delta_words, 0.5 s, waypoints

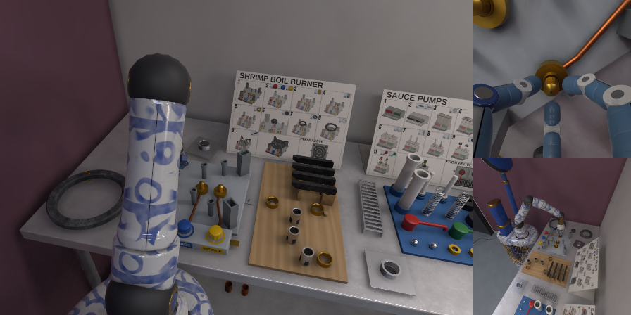R -172 637 702, 0 100 0, -98 0 -19, 25, tips 0 -21 147, 18 11 146, -18 10 147. Base. Camera 701, 4 62 78, 100 -6 0

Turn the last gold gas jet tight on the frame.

R down 5 ccw 67 close 1t500501500i500499500m500500500 B500501500
